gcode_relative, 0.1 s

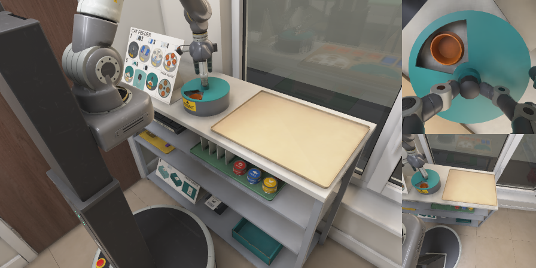R 534 52 127, 0 -1 -100, 73 68 0, 25, tips 0 -25 175, 30 95 176, 0 24 178, -30 99 175. Base. Camera -212 -649 649, 54 56 -63, 66 -75 -9

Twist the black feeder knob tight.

G91 G1 X0.4 Y-0.2 Z0.0 A0.0 B0.0 C-11.0 S9.8
M100 (ring) 0.0 -0.9 0.5
